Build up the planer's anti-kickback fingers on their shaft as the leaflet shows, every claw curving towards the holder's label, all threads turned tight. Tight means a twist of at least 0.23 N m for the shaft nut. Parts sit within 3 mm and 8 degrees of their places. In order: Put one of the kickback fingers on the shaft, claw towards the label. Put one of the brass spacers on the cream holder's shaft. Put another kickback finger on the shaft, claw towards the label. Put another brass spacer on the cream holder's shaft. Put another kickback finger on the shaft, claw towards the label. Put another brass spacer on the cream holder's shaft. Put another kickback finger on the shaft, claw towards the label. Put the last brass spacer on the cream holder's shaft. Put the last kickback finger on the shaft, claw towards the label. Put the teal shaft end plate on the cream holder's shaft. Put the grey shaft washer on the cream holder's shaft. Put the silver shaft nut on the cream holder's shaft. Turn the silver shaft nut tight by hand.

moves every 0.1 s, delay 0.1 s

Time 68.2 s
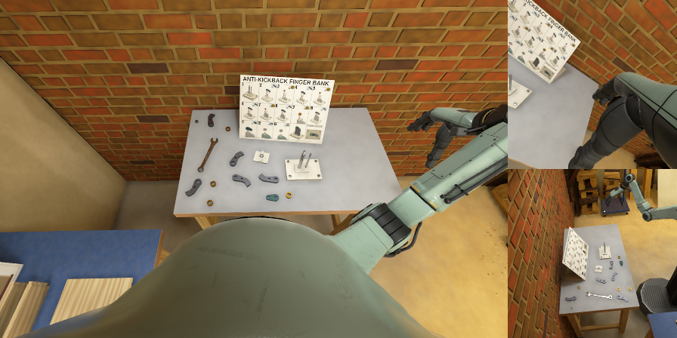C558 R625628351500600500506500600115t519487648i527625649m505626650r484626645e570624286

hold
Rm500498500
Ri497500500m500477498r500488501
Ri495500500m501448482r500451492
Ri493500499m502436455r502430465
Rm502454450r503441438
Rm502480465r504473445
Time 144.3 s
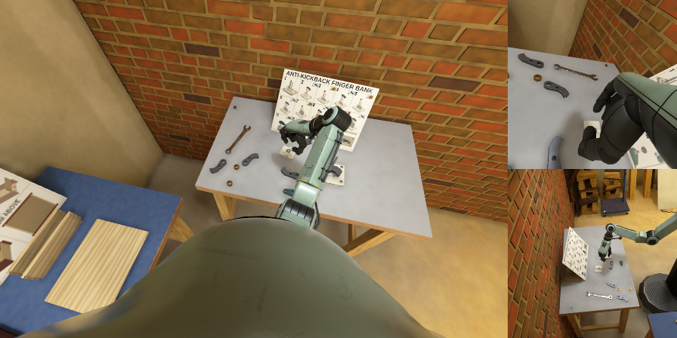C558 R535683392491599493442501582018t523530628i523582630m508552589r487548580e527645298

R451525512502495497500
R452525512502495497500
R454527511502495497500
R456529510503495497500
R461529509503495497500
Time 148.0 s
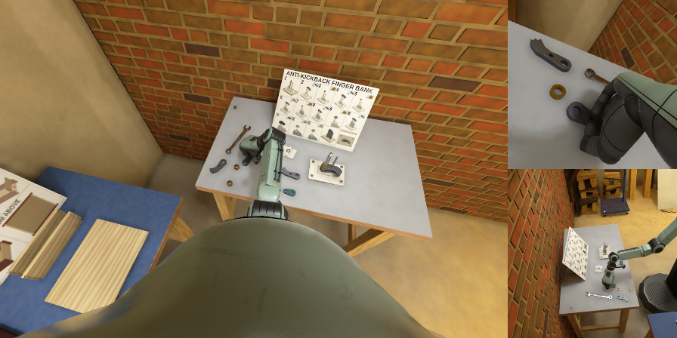C558 R495718402502600498430503571007t523536628i525572630m508553583r487548574e507648301

R500500500m500500496r500501497
R500496500
R500491499500501500500i500485492m500500497r500501497
R504483499500503500500
R509476498500506500500i501485491m500501498r500501498
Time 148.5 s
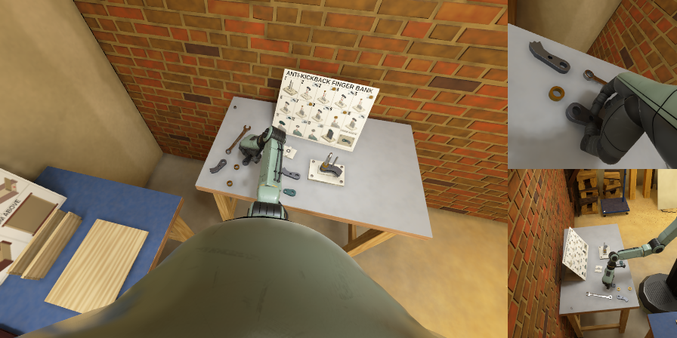C558 R496716401502600498431503572007t522537629i525572631m508553578r487550570e507649299

R520470496501509500500
R531468492500512500500m500501499r500502498
R538468490500514501500
R543470490500515501500
R545472490500515500500
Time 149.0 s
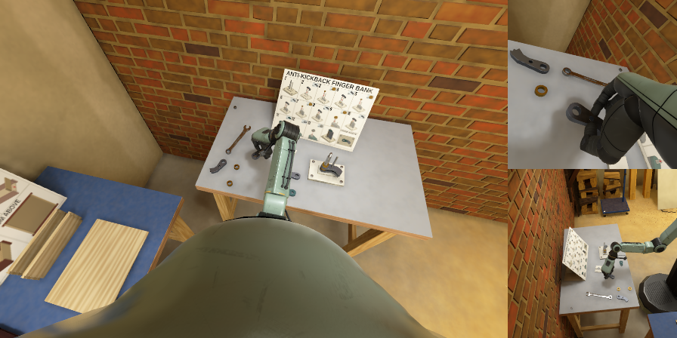C558 R513698397501600499450501587007t523537629i525572631m508554576r487552567e511653292

R545473489500515500500
R545474489500515500500
R546474489500515500500
R547474488500515500500
R547475489500515500500
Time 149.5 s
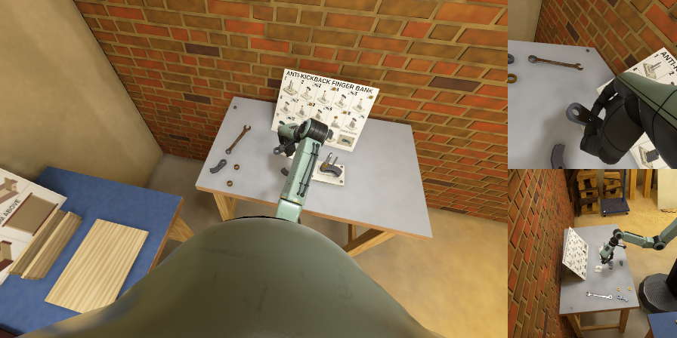C558 R535685391500600500474500597007t523537629i525572631m508554576r487552567e516654288

R547477489500515500500
R548478489500515499500
R549480488500516499500
R550483488500516500500
R550489488500515500500
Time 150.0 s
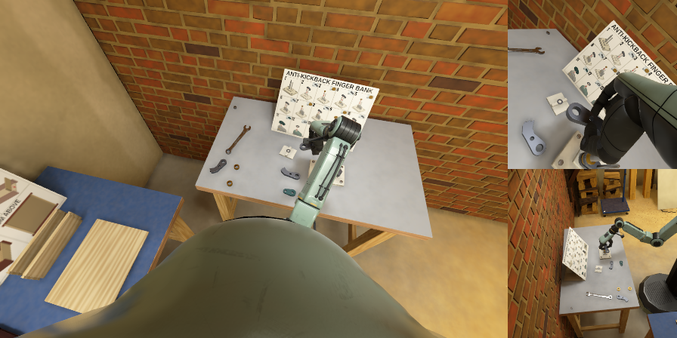C558 R564673384499600501506499600007t523537629i525572631m508554576r487552567e526652287

R550495488500515499500
R546502488500514499500
R539508490500512499500
R525511494500509499500
R511512498500506499500
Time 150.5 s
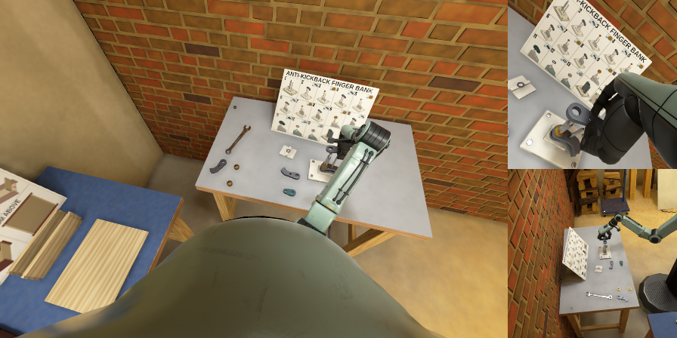C558 R586675378500600501529499596007t523537629i525572631m508554576r487552567e532650286

R503507499
R500502500
hold
hold
R499502500501500503500
R499504500502500505500
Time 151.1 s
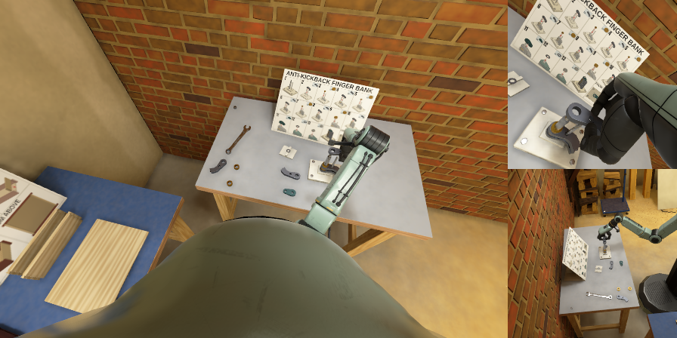C558 R588677378500600501532499595007t523537629i525572631m508554576r487552567e532651285

R500507499502500504500t501513494i503484490
R500510499502500503500
R500513500
R499514500
R499513500
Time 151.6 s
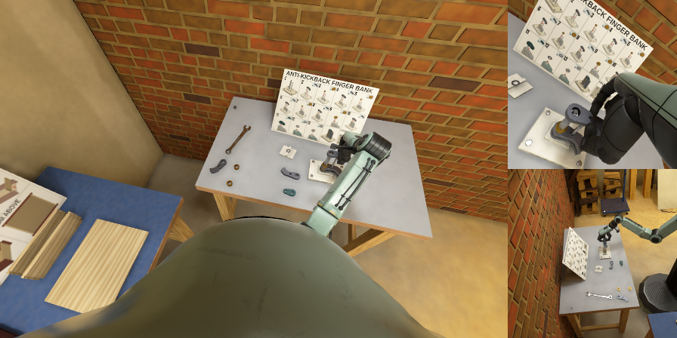C558 R587683378494600504532498595007t523537629i527571631m508554576r487552567e532652283

R500511500
R499507499
R499503499
hold
hold
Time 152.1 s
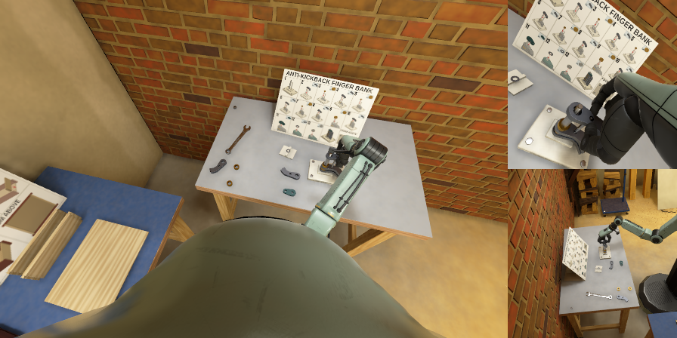C558 R587687378494600504532498595007t522537629i527571631m508554576r487552567e532652282

R498498499499500497500
R498497499498501495500
R498495500498502493500
R498495500498502492500
R498500499498501494500
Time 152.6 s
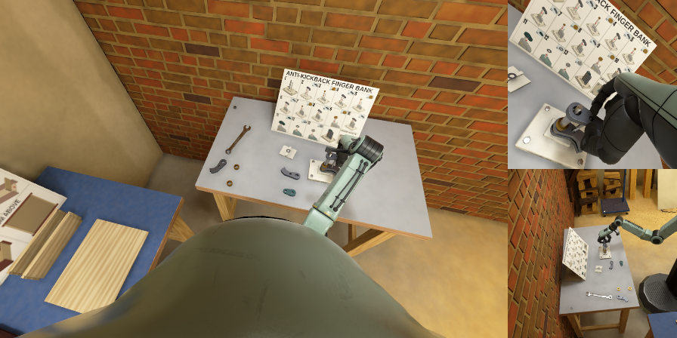C558 R587686378501600502534498594007t522537629i527571631m508554576r487552567e530653282

R499504500
R499505500500500499500t502513494
R499502499
R499499499500500500500
hold
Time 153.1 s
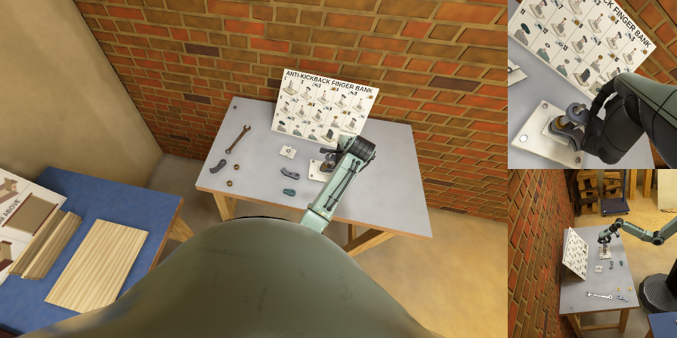C558 R587687378506600501535497594007t522537629i527571631m508554576r487552567e527654282

R499500500
R499504499
R499510499
R499517500
R499521500t503513495
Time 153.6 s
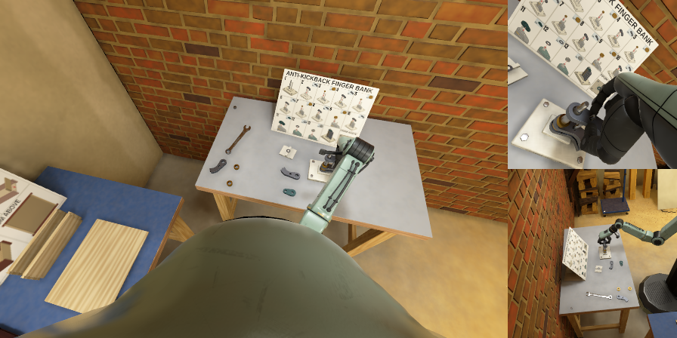C558 R588691378506600501535497594007t523537629i527571631m508554576r487552567e527654281

R499518500
R499514499
R499510499
R499508500
hold
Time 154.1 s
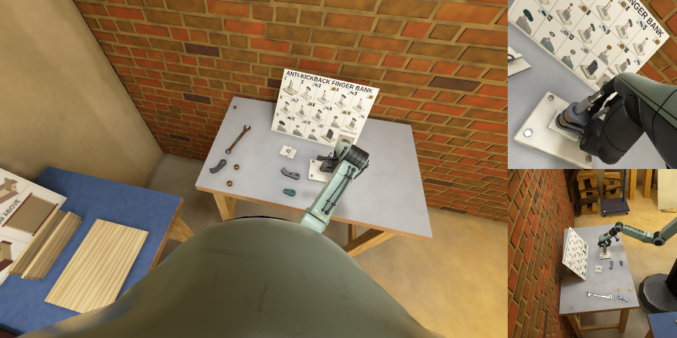C558 R588699378506600501535497594007t523536629i527571631m508554576r487552567e526655280

hold
hold
Rt502510496i500487492
Rt501503499i500496498
Rt500499500i501500500
R499499500i501501500
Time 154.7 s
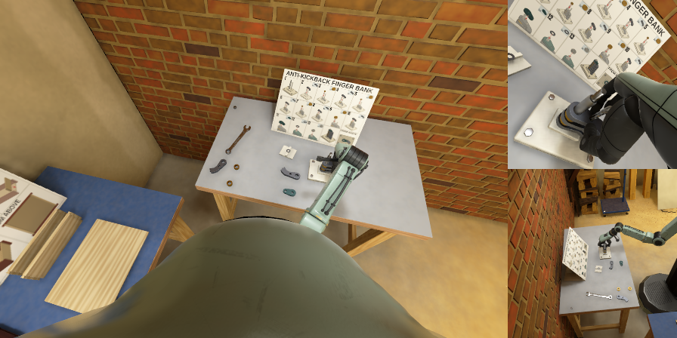C558 R588699378506600501535497594007t523536629i526571631m508554576r487552567e526655280

Rt500499500i500501500
R499499500t501499500i500501500
Rt500497500i500503500
Rt500494499i499508499m500499504r500499503
Rt499497499i497504499m500499507r500499506
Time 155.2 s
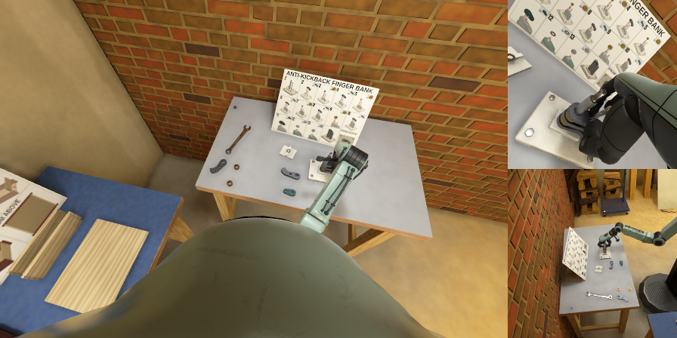C558 R587699378506600501535497594012t523533629i527575631m508554576r487552567e526655280

R500494500i497503499m500500507r500499506
R500486500t499499500i497503500m500500507r500499507
R500475500t500499500m500499506r500499506
R500465500t500501500m500499505r500498505
R498458499500499500500t500501500
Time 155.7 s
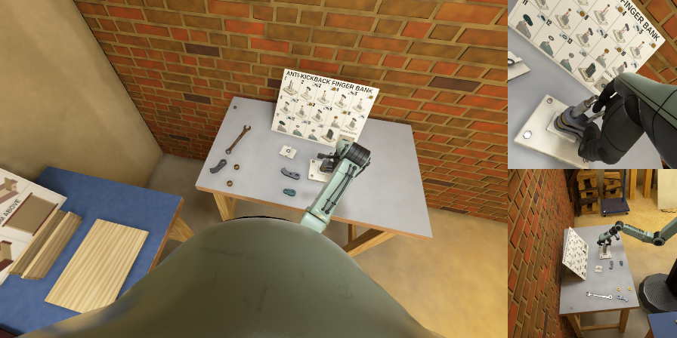C558 R587693378506600501535497594018t522529629i523581631m508553587r487550577e527655281

R494457499500498501500
R480466498500496502500r500500501
R462479496500492502500
R449492493500490503500
R444499493500490503500
